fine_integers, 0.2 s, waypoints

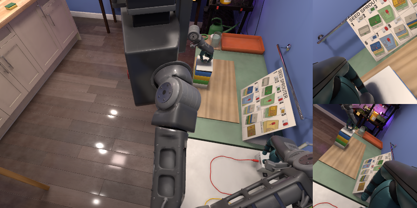R 320 -399 1196, 0 0 -100, 48 88 0, 6, tips 15 32 125, 16 62 126, 6 43 74, -10 40 66. L 414 343 971, 5 2 -100, -94 35 -4, 11, tips 15 -28 124, 15 -64 125, 6 -44 63, -10 -42 56. Base. Camera -62 -536 1775, 8 58 -81, 99 -16 -2
32026,-39921,119590,7728,30445,69,606,1499,3157,12470,1578,6213,12578,648,4313,7408,-993,4043,6585,41384,34296,97142,-17636,25371,-179,1130,1513,-2807,12402,1505,-6427,12509,634,-4448,6304,-983,-4214,5604,0,0,0

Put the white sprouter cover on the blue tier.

32024,-39917,119585,7728,30446,72,625,1509,3135,12474,1573,6202,12577,615,4335,7342,-993,4052,6562,41386,34294,96842,-17626,25372,-192,0,1640,-4634,11831,1830,-4459,11818,631,-4457,6307,-978,-4136,5650,-4,-5,-5
